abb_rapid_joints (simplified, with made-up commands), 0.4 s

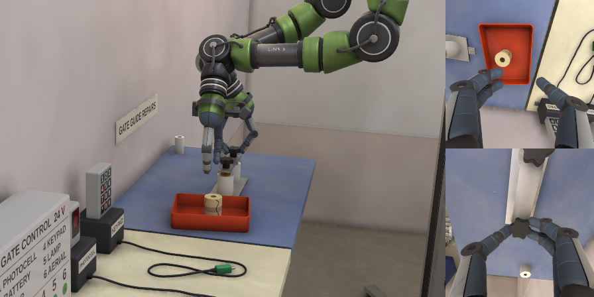R joints -24 24 42 6 -106 9, 462 -44 100, 0 0 -100, 97 25 0, 23, tips 0 -21 144, 12 21 146, -12 19 145. L joints -3 2 83 -40 -90 -81, 465 270 153, 0 0 -100, -7 100 0, 55, tips 0 37 145, 12 -35 146, -12 -35 147. Torso joints 839. Base. Camera 161 1812 633, 17 -95 -27, -98 -19 4
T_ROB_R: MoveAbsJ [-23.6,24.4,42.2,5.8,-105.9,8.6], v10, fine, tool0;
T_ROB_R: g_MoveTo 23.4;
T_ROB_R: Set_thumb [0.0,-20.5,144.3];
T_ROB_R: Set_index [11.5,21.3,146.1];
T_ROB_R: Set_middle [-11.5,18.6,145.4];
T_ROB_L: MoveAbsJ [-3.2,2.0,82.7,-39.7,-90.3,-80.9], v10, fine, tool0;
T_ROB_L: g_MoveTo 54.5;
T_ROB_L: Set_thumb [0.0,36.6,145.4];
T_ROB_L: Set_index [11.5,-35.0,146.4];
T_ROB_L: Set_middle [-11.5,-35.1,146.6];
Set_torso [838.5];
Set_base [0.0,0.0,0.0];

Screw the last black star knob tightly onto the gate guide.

T_ROB_R: MoveAbsJ [-17.3,17.5,53.0,32.0,-95.3,50.9], v300, fine, tool0;
T_ROB_R: g_MoveTo 8.7;
T_ROB_R: Set_thumb [0.0,11.1,127.2];
T_ROB_R: Set_index [11.5,-4.7,135.4];
T_ROB_R: Set_middle [-11.5,-2.5,136.9];
T_ROB_L: MoveAbsJ [-3.2,2.1,82.5,-39.7,-90.3,-80.9], v10, fine, tool0;
T_ROB_L: g_MoveTo 55.0;
T_ROB_L: Set_thumb [0.0,36.5,145.4];
T_ROB_L: Set_index [11.5,-34.7,146.5];
T_ROB_L: Set_middle [-11.5,-35.1,146.8];
Set_base [0.1,-0.1,0.0];
